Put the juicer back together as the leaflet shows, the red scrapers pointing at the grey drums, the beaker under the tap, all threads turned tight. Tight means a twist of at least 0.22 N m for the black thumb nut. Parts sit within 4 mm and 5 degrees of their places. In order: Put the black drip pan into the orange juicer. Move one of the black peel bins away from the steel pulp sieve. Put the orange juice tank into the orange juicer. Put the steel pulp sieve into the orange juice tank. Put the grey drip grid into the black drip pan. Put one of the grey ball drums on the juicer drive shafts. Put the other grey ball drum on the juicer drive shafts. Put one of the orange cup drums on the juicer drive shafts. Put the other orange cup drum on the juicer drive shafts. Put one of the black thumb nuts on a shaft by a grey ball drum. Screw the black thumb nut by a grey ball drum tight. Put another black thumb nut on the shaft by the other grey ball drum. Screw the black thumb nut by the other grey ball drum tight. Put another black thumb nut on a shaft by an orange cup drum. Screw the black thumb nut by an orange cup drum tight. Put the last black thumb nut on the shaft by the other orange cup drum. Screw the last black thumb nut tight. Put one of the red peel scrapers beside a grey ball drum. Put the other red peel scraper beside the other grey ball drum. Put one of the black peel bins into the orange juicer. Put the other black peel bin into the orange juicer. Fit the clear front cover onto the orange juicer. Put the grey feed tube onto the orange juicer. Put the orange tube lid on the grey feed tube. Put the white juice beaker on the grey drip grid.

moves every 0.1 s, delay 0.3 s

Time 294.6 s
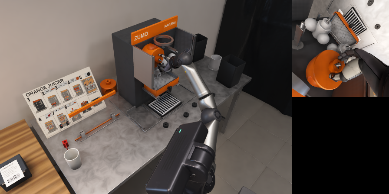C542 R517663504435496576498600504050t513509604i519570605m506573605r492534556e571682414

R520453472513494476500
R516447474514493474500
R513443473513493474500
R511442472513492475500
R510443472511492477500
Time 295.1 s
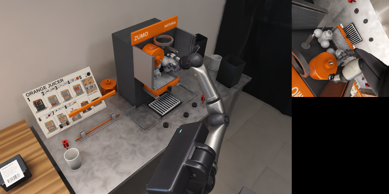C542 R527653491431500572517597516055t513505604i520573605m506574605r492534556e578684411

R509446474510492479500
R508456479507493484500
R506467485505495489500
R504481492
R501491496502499497500
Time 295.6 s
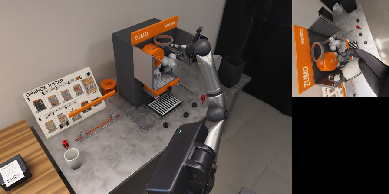C542 R532631480425514565545582535055t513505604i520573605m506574605r492534556e572669408

hold
hold
R499499499500500500500
hold
hold
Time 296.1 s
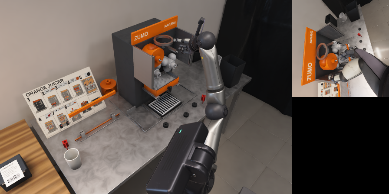C542 R534623477424518563552575540055t513505604i520573605m506574605r492534556e569663405

hold
B502498504
B509495516
B518490533
B526485549
B533481560
B536480566
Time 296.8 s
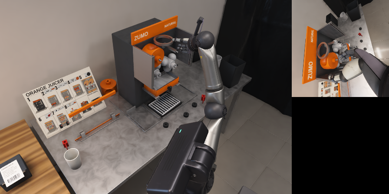C542 R531622477423518561551576542055t513505604i520573605m506574605r492534556e566663408

B537480567
R499498497 B534482562
B528484553
B520488539
B511494521
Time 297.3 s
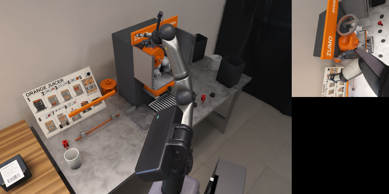C542 R485623491412518543541576551055t513505604i520573605m506574605r492534556e536663430

B505497510
B505493516
B511485532
B518478547
B523473559
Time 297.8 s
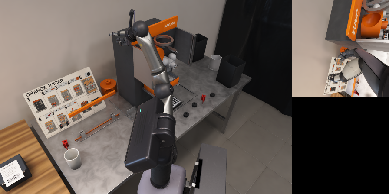C542 R458623493407518532534576556055t513505604i520573605m506574605r492534556e516663439

B525471566
B525470568
B524472564
B521475556
B516481544
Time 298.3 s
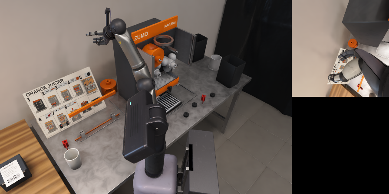C542 R425623494403518514523576561055t513505604i520573605m506574605r492534556e492663450

B510488528
B504495511
hold
hold
hold
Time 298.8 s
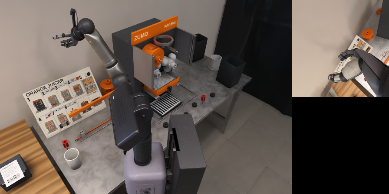C542 R390623488402519496512576564055t513505604i520573605m506574605r492534556e465663457

hold
hold
hold
R501499500
R500500506503500498500
